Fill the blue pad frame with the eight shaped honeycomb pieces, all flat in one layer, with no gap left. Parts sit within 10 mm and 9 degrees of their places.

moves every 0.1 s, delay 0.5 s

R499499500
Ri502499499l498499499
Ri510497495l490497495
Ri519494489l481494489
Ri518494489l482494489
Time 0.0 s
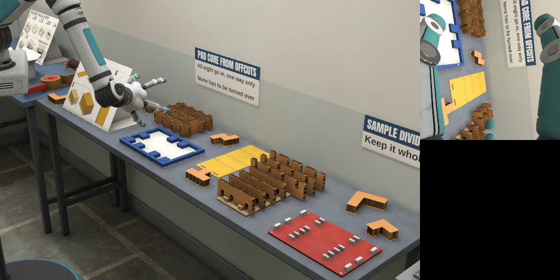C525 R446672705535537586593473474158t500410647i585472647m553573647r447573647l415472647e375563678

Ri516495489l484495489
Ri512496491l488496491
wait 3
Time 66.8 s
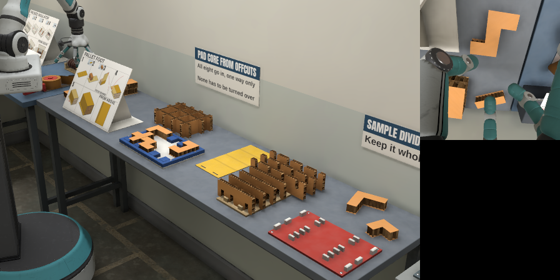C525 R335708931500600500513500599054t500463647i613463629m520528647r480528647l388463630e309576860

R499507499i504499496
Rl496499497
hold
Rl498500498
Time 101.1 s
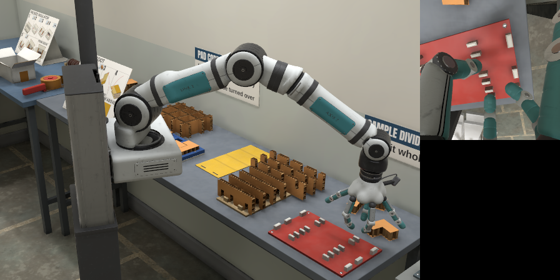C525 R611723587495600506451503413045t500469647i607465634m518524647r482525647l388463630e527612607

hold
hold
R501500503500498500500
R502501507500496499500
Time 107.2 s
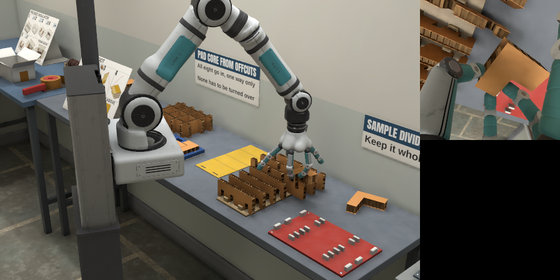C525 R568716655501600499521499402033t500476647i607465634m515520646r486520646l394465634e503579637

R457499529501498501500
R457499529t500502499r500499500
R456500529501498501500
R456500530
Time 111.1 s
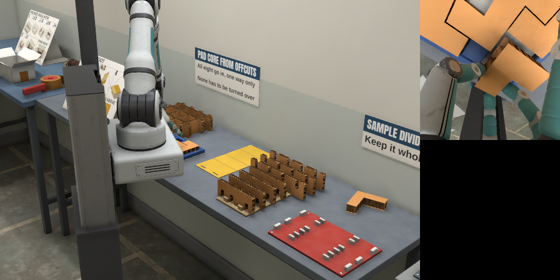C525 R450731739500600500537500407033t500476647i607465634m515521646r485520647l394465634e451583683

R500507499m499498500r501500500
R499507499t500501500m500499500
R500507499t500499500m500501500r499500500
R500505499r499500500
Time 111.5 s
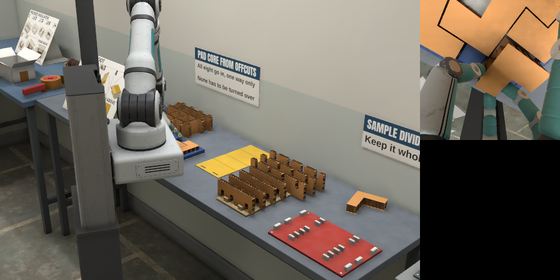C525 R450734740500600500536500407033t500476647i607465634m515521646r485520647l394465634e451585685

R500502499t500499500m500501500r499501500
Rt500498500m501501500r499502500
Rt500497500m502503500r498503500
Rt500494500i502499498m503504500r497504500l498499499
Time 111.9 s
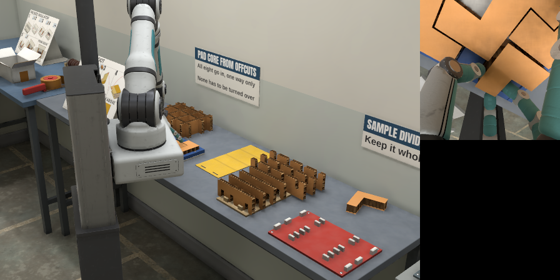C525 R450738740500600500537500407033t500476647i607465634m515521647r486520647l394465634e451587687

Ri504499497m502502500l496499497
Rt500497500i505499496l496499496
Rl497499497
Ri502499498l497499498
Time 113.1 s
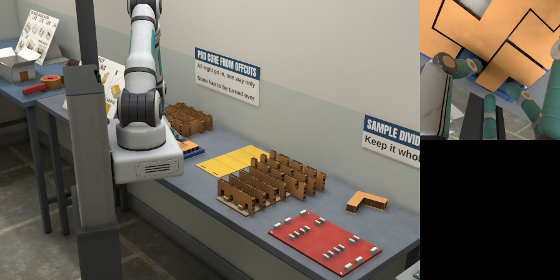C525 R451737739500600500537500407045t500469647i612463630m518525647r482525647l388463629e451586687

R546491473500497499500
R546491473
R546492473499498500500
R546492473499497499500
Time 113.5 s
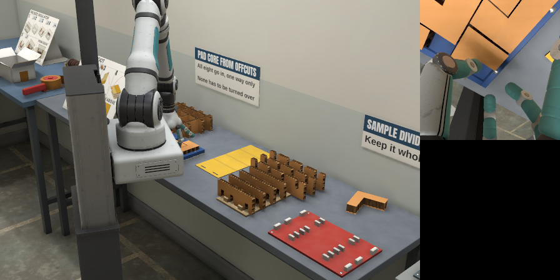C525 R464730732499600500539500408045t500469647i612463630m518525647r482525647l387464629e458580679

R546491473500497499500
R546491473500498499500
R546491473500498499500
R546491474499498499500
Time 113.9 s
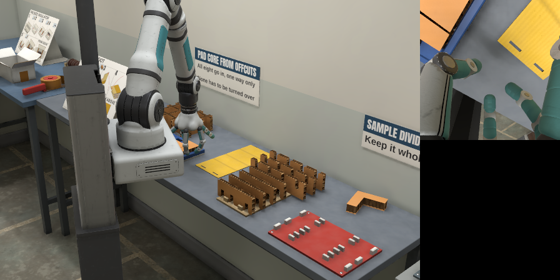C525 R484727721500600500542501409045t500469647i612463630m518525647r482525647l387464629e468576671

R546492474499498500500
R546493473500498500500
R546495473500497499500
R546498473
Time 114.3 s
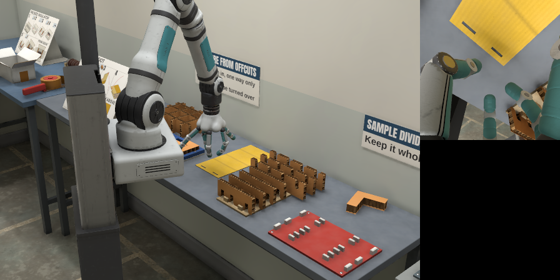C525 R505723709500600500546500411045t500469647i612463630m518525647r482525647l387464629e476574663

R546499473499498499500
R546499473500497499500
R546500473500497499500
R546500473
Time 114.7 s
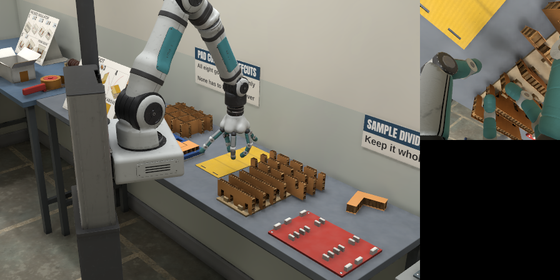C525 R526720698499600500549501413045t500469647i612463630m518525647r482525647l387464629e484574657

R546500473500498499500
R546501473500497499500
R546501473
R546501473500498500500
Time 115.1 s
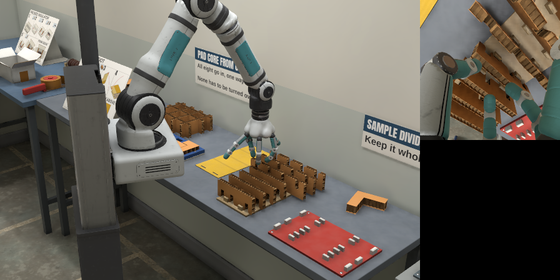C525 R547720686500600500552500415045t500469647i612463630m518525647r482525647l387464629e494577652

R545502473500497500500
R545502473
R546504473499498499500
R545507473500497499500
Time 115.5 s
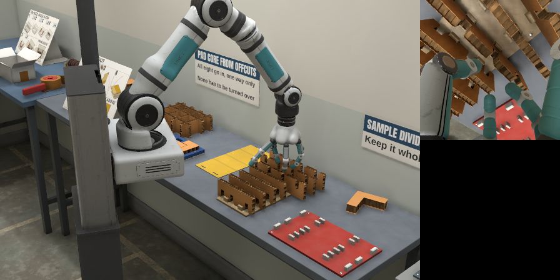C525 R568720675500600500555500417045t500469647i612463630m518525647r482525647l387464629e504583647

R544512474500498499500
R542517475500498499500
R538519478500498499500
R533518481500498499500
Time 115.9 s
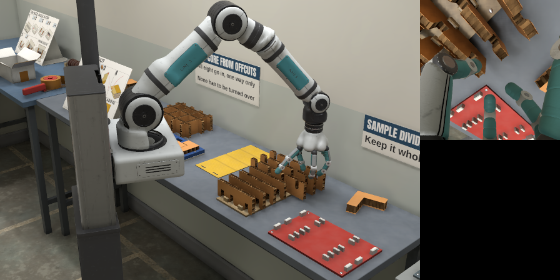C525 R589722663499600500558501419045t500469647i612463630m518525647r482525647l387464629e515591643

R522514486
R511510492
R504504497
hold
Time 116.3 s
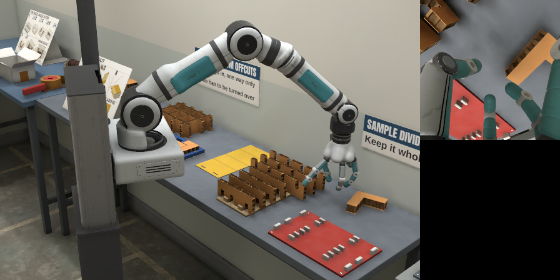C525 R609727652499600500561501421045t500469647i612463630m518525647r482525647l387464629e527605638

hold
hold
hold
hold
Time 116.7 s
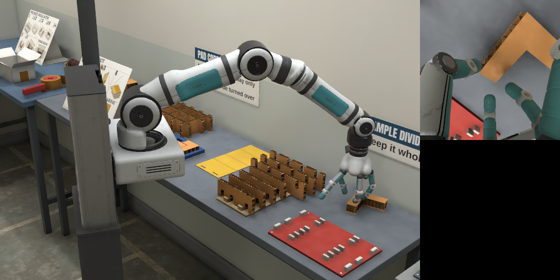C525 R620734646500600500563500422045t500469647i612463630m518525647r482525647l387464629e533618635

R498499500
hold
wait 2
R500502499
R500506500
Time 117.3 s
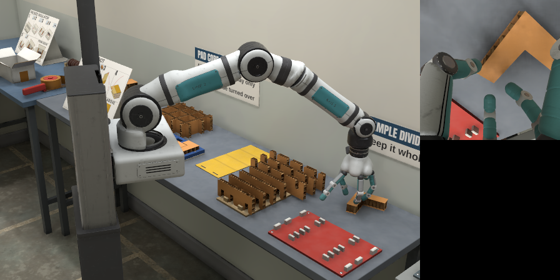C525 R620734646500600500563500422045t500469647i612463630m518525647r482525647l387464629e533618635

R500511500
R500514500
R500512500
R499508499t500503500m499498500r502498500
R499504499t500506500m497495500r504496500
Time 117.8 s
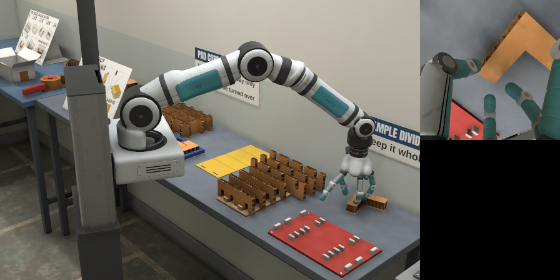C525 R620735646500600500563500422045t500469647i612463630m518525647r482525647l387464629e534618635

hold
Rt500506500m497495500r503495500
Rt500506500m496495500r503495500
Rt500501500m499499500r503495500
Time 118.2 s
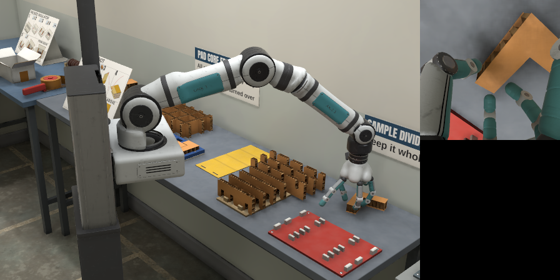C525 R620740647500600500563500422045t500469647i612463630m518525647r482525647l387464629e535622635

Rt500503498m498497498r502498498l501500501
Ri499501501r502499498l502500502
Ri498501502r501501499
Rl503501503
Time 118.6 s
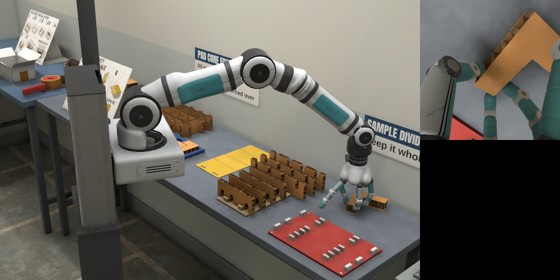C525 R620742646500600500563500422035t500475647i612463630m515520647r485521647l387464629e535623635

Ri499500501l504502504
hold
R499493500
R499486500
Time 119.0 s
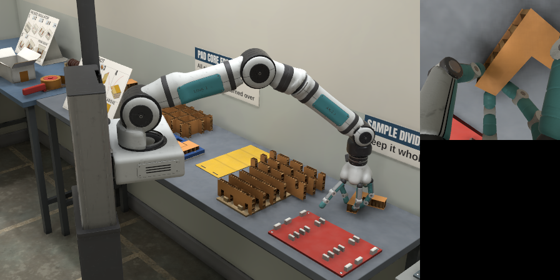C525 R620742646500600500563500422032t500476647i612463630m515520647r486518646l388464630e535623635

R498475500
R496466502500498500500
R488466509500494500500
R478471517500489500500
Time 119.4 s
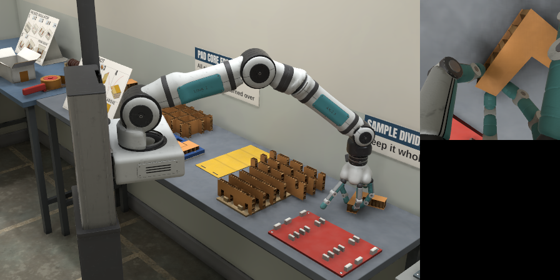C525 R620742646500600500563500422032t500476647i610464632m515520647r486519647l392465634e535623635

R471475524500485500500
R466477529500483500500
R465483530500482501500
R465489529500482501500
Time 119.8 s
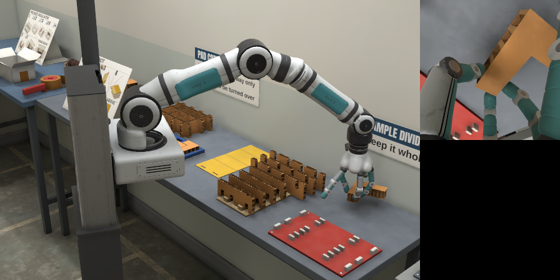C525 R619730648500600500564500424032t500476647i610464632m515520647r486519647l393466634e533616635

R465494529500482500500
R465495529500482500500
R465496529500482501500
R465497529500482501500
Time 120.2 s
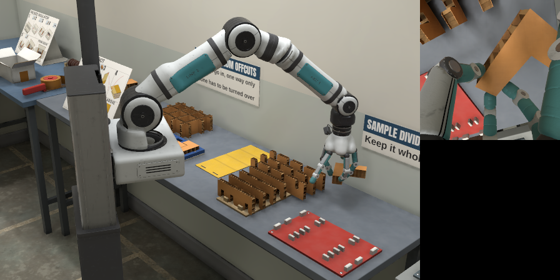C525 R606720659501600500580499441032t500476647i610464632m515520647r486519647l393466634e524601640

R465497529501482500500
R465497529501482500500
R465497528500482501500
R465497528500482501500
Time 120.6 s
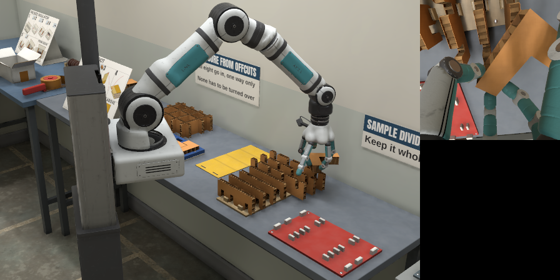C525 R590717672501600500594499465032t500476647i610464632m515520647r486519647l393466634e515592646

R466498529500482500500
R466498529501482500500
R465498529501481501500
R465498528500481501500
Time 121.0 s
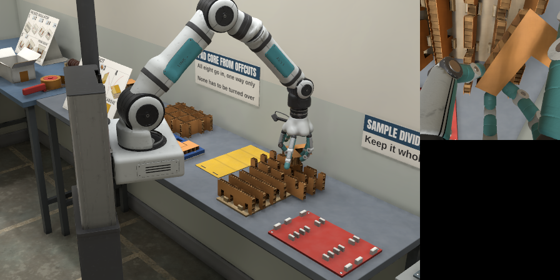C525 R575716686501600500600499493032t500476647i610464632m515520647r486519647l393466634e507586651

R465499528500482500500
R465499529500483500500
R465499529501482500500
R465501528501482501500
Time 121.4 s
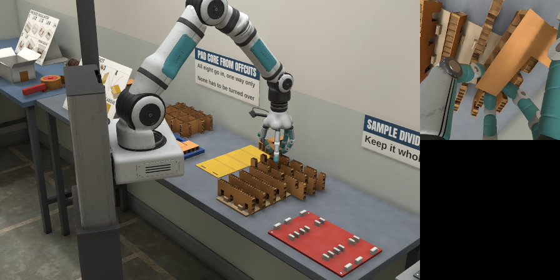C525 R560716699500600500598500521032t500476647i610464632m515520647r486519647l393466634e499583656

R466503528500482501500
R466505529500482500500
R465505529501482500500
R465505529501482500500
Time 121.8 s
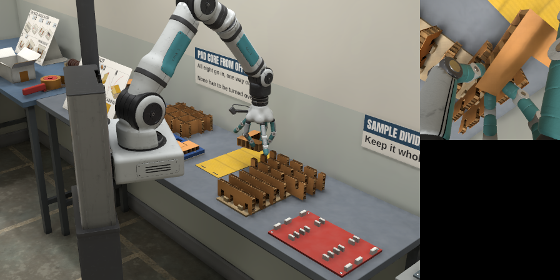C525 R544716712501600500588500547032t500476647i610464632m515520647r486519647l393466634e492581662

R465505529500482500500
R465505528500482501500
R466505528501482501500
R466505529501482500500
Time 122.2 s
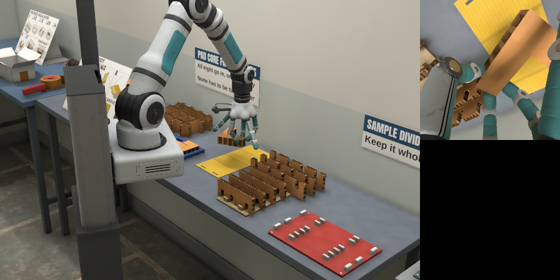C525 R529718725501600500571500570032t500476647i610464632m515520647r486519647l393466634e486581668

R465505529500482500500
R465505529500481500500
R465505528501481501500
R465505528501482501500
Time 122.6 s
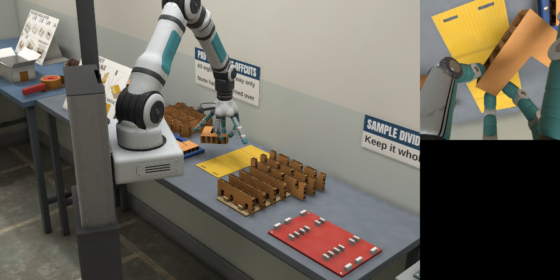C525 R513720739500600500549500587032t500476647i610464632m515520647r486519647l393466634e480583676

R465505528500482500500
R465505529500482500500
R466504529501482500500
R466505528501482500500
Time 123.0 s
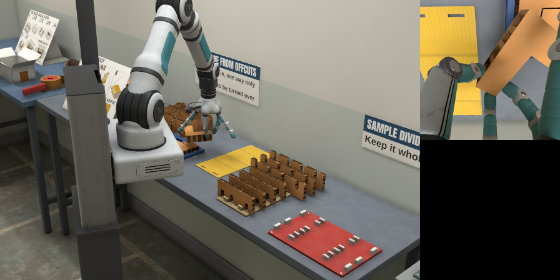C525 R498723752501600500522500598032t500476647i610464632m515520647r486519647l393466634e474587683

R469505525500484500500
R473505522500486501500
R481504516501490501500
R488503508501494500500
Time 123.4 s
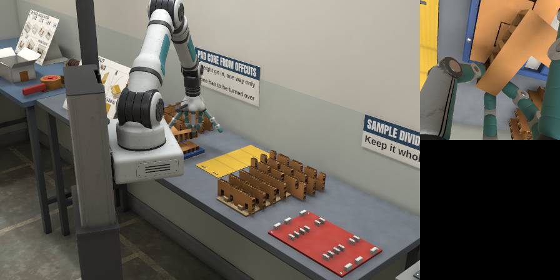C525 R483726765500600499494501600032t500476647i610464632m515520647r486519647l393466634e467593691

R495501503
hold
R500499499
hold
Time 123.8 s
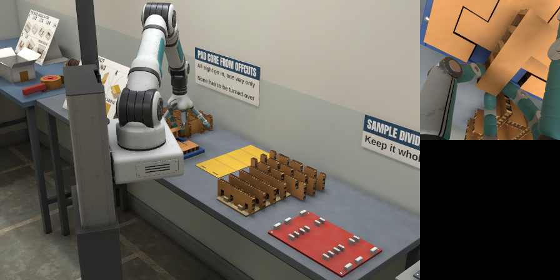C525 R470729776500600499471501596032t500476647i610464632m515520647r486519647l393466634e461600697

hold
hold
R500499498
hold
hold
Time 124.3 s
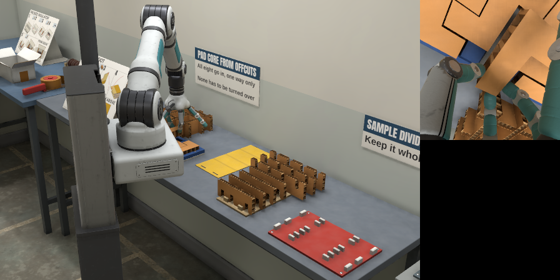C525 R468730778500600500468500595032t500476647i610464632m515520647r486519647l393466634e459602699

hold
R501503499499499502500
R501508499499499504500
R501509499
R500507498500500501500
hold
R500500499
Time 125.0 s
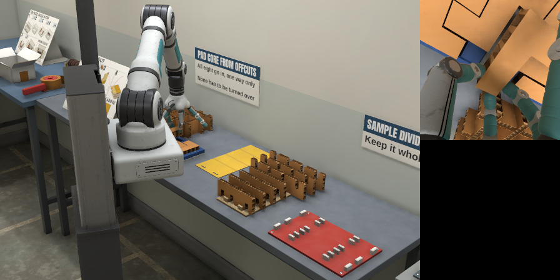C525 R468730778500600500468500595032t500476647i610464632m515520647r486519647l393466634e459602699

hold
hold
R499502498
R499505498500501501500
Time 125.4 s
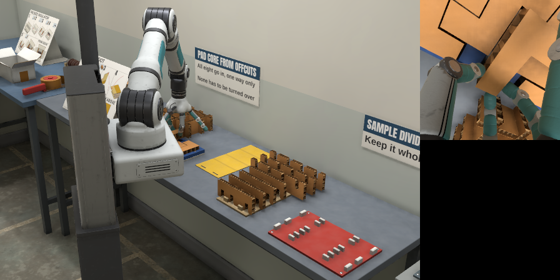C525 R468733778496600499467500594032t500476647i610464632m515520647r486519647l393466634e461604700

R499507499
R500507499t500502499m499498499
R500507499t500501500m500499500
R500506499500499500500t500499500m500501500r500501500
R500505499r499501500
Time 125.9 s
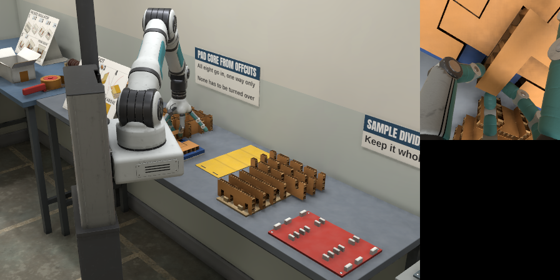C525 R468734778496600499467500594032t500476647i610464632m515520647r486519647l393466634e461605701

R500504499t500499500m500501500
R500502499t500499500m501501500r499501500
Rt500497500m502502500r498503500
Rt500494500i501500499m503504500r496505500l498499498
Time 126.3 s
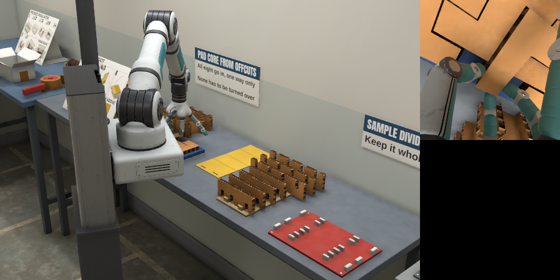C525 R468738778496600499468500595032t500476647i610464632m515520647r486519647l393466634e461607702

R499499499t500495500i502500498m502503499l497499497
Ri503499498l496498496
Ri504499496
R500498499i503499497l497499498
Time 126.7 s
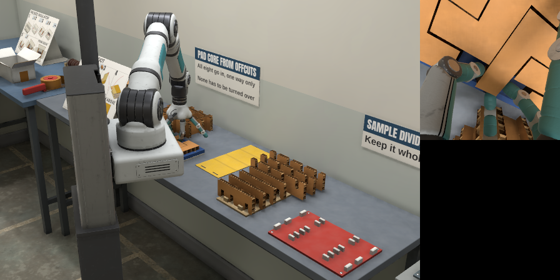C525 R468740778495600498467500594035t500475647i610464632m516522647r486520647l393466634e461609703

R500492499
R500485497
R499473492
R498463486500500499500
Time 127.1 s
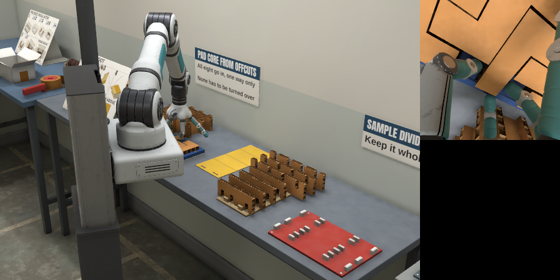C525 R468740778495600499467500594045t500469647i609465632m518525647r482525647l390465632e461609703

R497457477501500498500
R496457471501500498500
R496459471500500498500
R496464475500500498500
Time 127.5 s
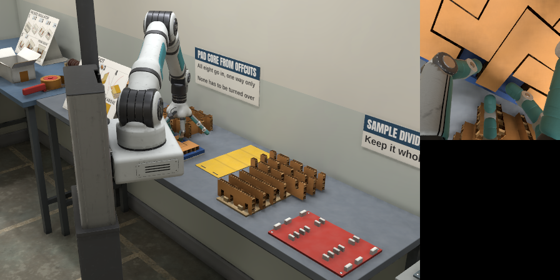C525 R468737777495600499467500594046t500469647i613463629m518525646r482525647l387464629e461607702

R497474482
R499484488499500499500
R500492494
hold
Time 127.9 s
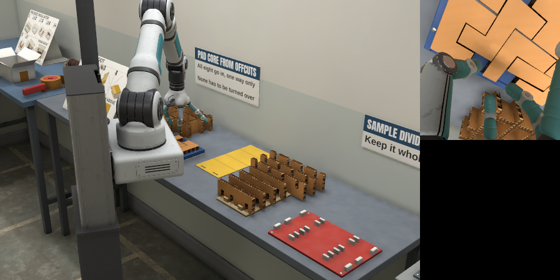C525 R467720769498600500467499594046t500469647i613463629m518525646r482525647l387464629e459591690

hold
hold
hold
hold
